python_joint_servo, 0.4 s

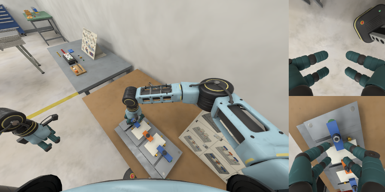R joints 83 5 -102 88 83 -77 149, 399 59 126, 0 0 -100, 43 -90 0, 27, tips 19 -21 131, 19 21 131, -19 21 131, -19 -21 131. L joints 82 115 -100 129 -99 74 -110, 273 450 161, 0 1 -100, -58 -82 -1, 29, tips 19 23 109, 19 -23 109, -19 -23 109, -19 23 109. Torso joints 822. Base. Head 0 50. Camera 130 2 668, 64 0 -76, 0 -100 0
right.servo_j([1.443, 0.092, -1.786, 1.543, 1.445, -1.342, 2.609])
right.gripper.move(0.027)
right.move_thumb(0.019, -0.021, 0.131)
right.move_index(0.019, 0.021, 0.131)
right.move_middle(-0.019, 0.021, 0.131)
right.move_ring(-0.019, -0.021, 0.131)
left.servo_j([1.435, 2.002, -1.748, 2.253, -1.727, 1.300, -1.917])
left.gripper.move(0.029)
left.move_thumb(0.019, 0.023, 0.109)
left.move_index(0.019, -0.023, 0.109)
left.move_middle(-0.019, -0.023, 0.109)
left.move_ring(-0.019, 0.023, 0.109)
torso.move(0.822)
base.move(0.000, 0.000, 0.000)
head.move(-0.001, 0.868)

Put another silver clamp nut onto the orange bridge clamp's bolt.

right.servo_j([1.443, 0.091, -1.785, 1.542, 1.447, -1.344, 2.606])
right.move_thumb(0.018, -0.022, 0.131)
right.move_index(0.019, 0.022, 0.131)
right.move_ring(-0.019, -0.020, 0.131)
left.servo_j([1.436, 2.001, -1.748, 2.252, -1.727, 1.300, -1.917])
left.gripper.move(0.030)
left.move_ring(-0.019, 0.024, 0.108)
base.move(0.000, 0.001, -0.009)
